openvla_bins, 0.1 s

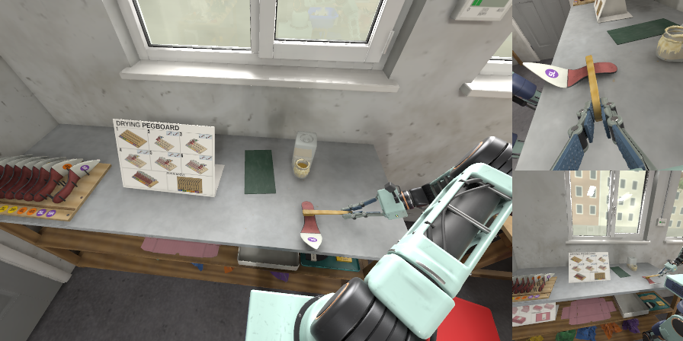R 354 164 808, -80 33 50, 4 -81 59, 13. Base. Head 6 49. Camera 761, 0 -66 -75

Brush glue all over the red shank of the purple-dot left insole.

128 128 129 128 128 128 17 128 128 128 128 128
